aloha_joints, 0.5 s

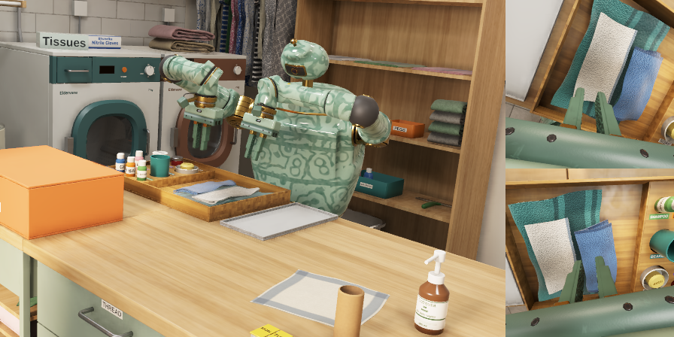R joints 139 36 -111 98 -100 112 -151, 507 -196 169, -1 -7 -100, -17 -98 7, 18. L joints 120 9 -84 105 128 -107 124, 438 -53 147, 23 -13 -96, -14 -98 10, 18. Torso joints 225. Base. Camera 2202 668 545, -90 -37 -22, -39 92 8
[2.101, 0.160, -1.458, 1.836, 2.243, -1.866, 2.162, 0.16, 2.431, 0.634, -1.935, 1.706, -1.749, 1.960, -2.643, 0.16, 0.225, 0.000, 0.000, 0.000]

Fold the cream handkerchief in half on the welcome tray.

[2.132, 0.136, -1.528, 1.567, 2.372, -1.994, 2.095, 0.16, 2.560, 0.952, -1.967, 1.954, -1.758, 2.013, -2.806, 0.16, 0.223, 0.000, 0.000, 0.000]
